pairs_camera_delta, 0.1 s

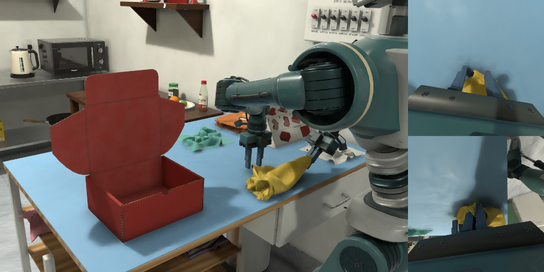R 364 102 1341, -58 82 0, 45 32 -84, 3. L 180 101 1367, -4 94 33, 85 -14 50, 40. Base. Camera 570, 3 -94 -33

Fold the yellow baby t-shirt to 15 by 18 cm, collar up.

R: position x=+0 y=+0 z=+0 grip=-3 | L: position x=+0 y=+2 z=+1 | base forward=+0 left=+0 turn_left=+0.0
